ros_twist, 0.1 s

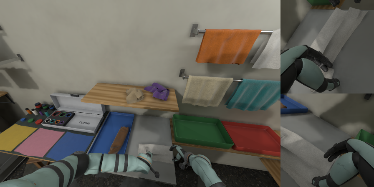R 412 -151 51, 1 42 -91, 98 16 9, 46, tips 13 10 104, 18 68 105, 4 69 105. L 353 1 21, -11 3 -99, -97 21 11, 26, tips 13 -20 104, 18 -59 105, 4 -59 105. Base. Head 9 36. Camera 84 12 770, 80 12 -59, 15 -99 0

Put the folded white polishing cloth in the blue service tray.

right_twist: {linear: {x: 0.000, y: 0.000, z: 0.000}, angular: {x: 0.00, y: 0.00, z: 0.00}}
right_gripper: {position: 0.046}
right_thumb: {thumb_x: 0.000, thumb_y: 0.000, thumb_z: 0.000}
right_index: {index_x: 0.000, index_y: 0.000, index_z: 0.000}
right_middle: {middle_x: 0.000, middle_y: 0.000, middle_z: 0.000}
left_twist: {linear: {x: 0.000, y: -0.002, z: 0.005}, angular: {x: 0.00, y: 0.00, z: 0.00}}
left_gripper: {position: 0.027}
left_thumb: {thumb_x: 0.000, thumb_y: 0.000, thumb_z: 0.000}
left_index: {index_x: 0.000, index_y: 0.000, index_z: 0.000}
left_middle: {middle_x: 0.000, middle_y: 0.000, middle_z: 0.000}
cmd_vel: {linear: {x: 0.000, y: 0.000}, angular: {z: 0.00}}
head: {pan: 0.00, tilt: 0.00}
